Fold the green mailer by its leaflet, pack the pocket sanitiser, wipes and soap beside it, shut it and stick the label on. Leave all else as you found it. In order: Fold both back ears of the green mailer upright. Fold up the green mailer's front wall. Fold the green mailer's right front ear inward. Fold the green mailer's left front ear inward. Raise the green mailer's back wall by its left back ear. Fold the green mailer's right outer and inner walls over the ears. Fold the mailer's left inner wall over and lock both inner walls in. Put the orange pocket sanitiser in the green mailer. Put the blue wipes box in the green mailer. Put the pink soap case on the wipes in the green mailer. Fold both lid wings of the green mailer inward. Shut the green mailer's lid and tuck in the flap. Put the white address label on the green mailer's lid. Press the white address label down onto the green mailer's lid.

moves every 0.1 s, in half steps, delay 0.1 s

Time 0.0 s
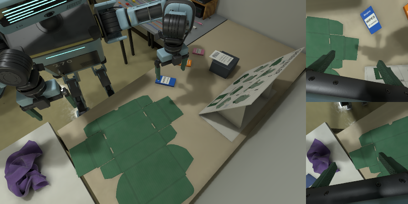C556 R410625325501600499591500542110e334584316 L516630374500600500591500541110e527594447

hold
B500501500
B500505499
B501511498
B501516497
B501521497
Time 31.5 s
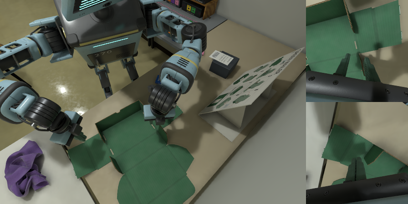C556 R423654306515599500532495595000e346596342 L502656327490598516597507522036e535601388

R452526440503552503500 L530502460513456496500
R457530447503546503500e499508499 L526500461511458497500
R457536450501548504500e499510499 L521502470508468497500
R452540446501552504500e503510497 L511500486504484499500
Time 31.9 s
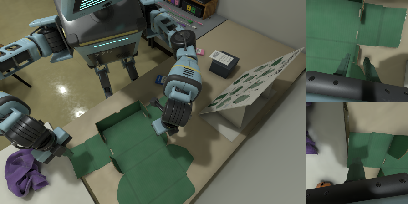C556 R413660293512599498566494575000e345598341 L508656318486597521585501553036e523605382

R457536453501544501500e506510494
R480516475500524500500e503506497
R496502493e499506499
Re500500500 L501502501
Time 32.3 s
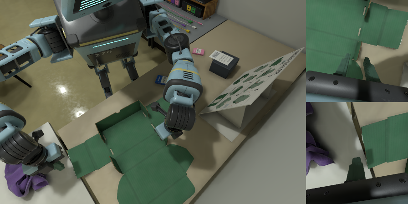C556 R406666285510599496583494555000e346600341 L509656317485596522583500556036e521605382

hold
hold
R501498501
hold
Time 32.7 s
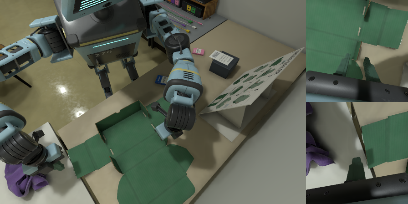C556 R406666285510599496583494556000e346599341 L509656317485597522583500556036e522605382

L500504500500500500488
L501538499500502500500
L501572499500504500466
L500558497
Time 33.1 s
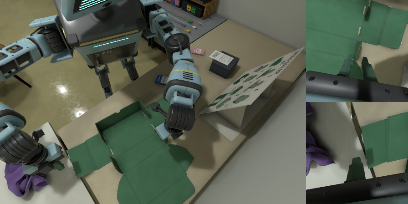C556 R406666285510599495583494556000e346599341 L510661317486597522584500555018e522610382

L500520497
hold
L500506500499500499500
L499502501491500492500e534480514
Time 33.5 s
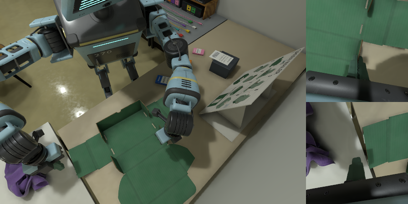C556 R406666286510599495583494556000e346599341 L510665317485596522584500554002e522611382

L493498504481500488500
L492494509474500483500
L490490513470500482500
L489490514467500479500e556450537
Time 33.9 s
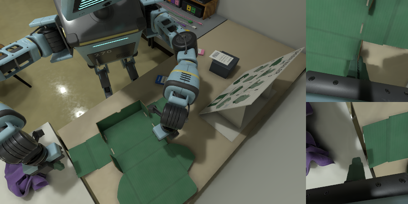C556 R406666286510599496583494556000e346599341 L508664318495600508584500554002e535603388

L488488519463500475500
L485488524457500472500
L482492527453500468500
L482498530450500466500
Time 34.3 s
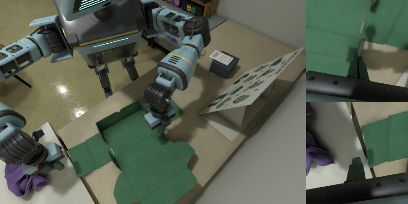C556 R406666285510599496583494556000e346599341 L505661323514597478584500555002e542591395

L481508531447500466500
L481518534450502466500e473478491
L478526534461502474500e466492481
L478532534481500488500
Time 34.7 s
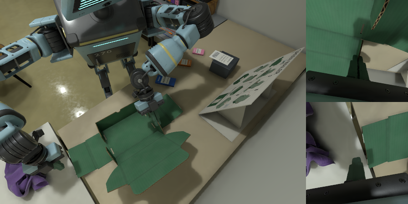C556 R406665286510599495583494556000e346599341 L501660329538572442584500554002e538584395

L477540536496500496500
L481544534496500496500
L486540526494500497500
hold
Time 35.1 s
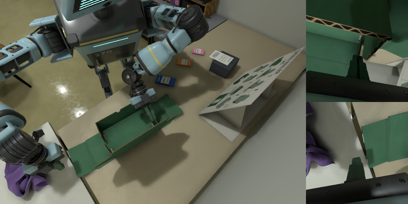C556 R406666286510599495583494556000e346599341 L496664336542561433584500554003e533588391

L501518501
hold
hold
R506524506501500499500
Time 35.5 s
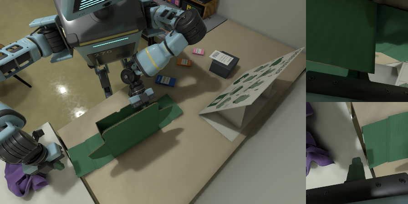C556 R406666286510599495583494556000e346599341 L496665337542561433584501554002e533588391

R510546513503500497500
R513554515503500497500
R516548512503500497500
R519526512507500490500
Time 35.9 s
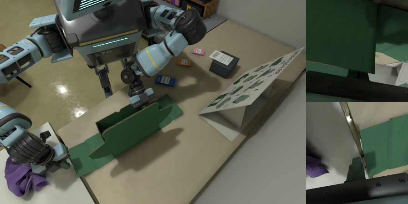C556 R409676289512599497583492556000e346604340 L496665337542561433584500554002e533588391

R521500512511500483500
R526486514514500477500
R530484518517498474500
R540490525517498474500
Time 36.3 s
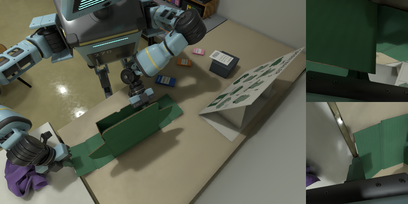C556 R413674292527596507580474554000e344607341 L496665337544561434584500555002e532588390

R546498527517498477500
R550506529515496479500
R544506526511498483500e507510496
R533482521507500490500
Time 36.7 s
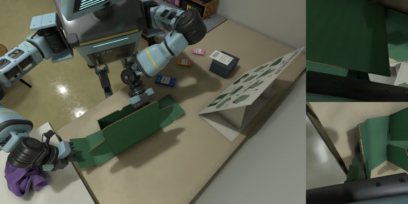C556 R423673298542589517574455551000e344610340 L497665337544562434584500555002e533588391

R529458516
R530448518497500503500
R534446519496500507500
R544450526494500509500
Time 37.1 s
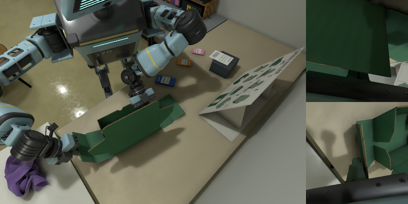C556 R429662302539591516575458551000e346605340 L497665337543562434584500555002e533588391

R551454530492500511540e531458494
R560458536489500514540e544450492
R561464537485502519540e551448493
R549478530483502523540e555452495
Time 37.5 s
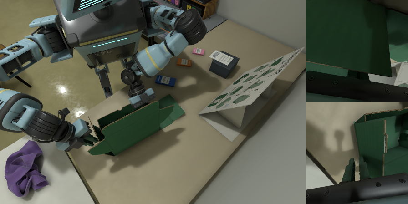C556 R440654310530595508579471554026e354595338 L496665337543562434584500555002e533588391

R536490521482502524540
R523502514486500520500
R514508508490500516516
R506508503496500510500
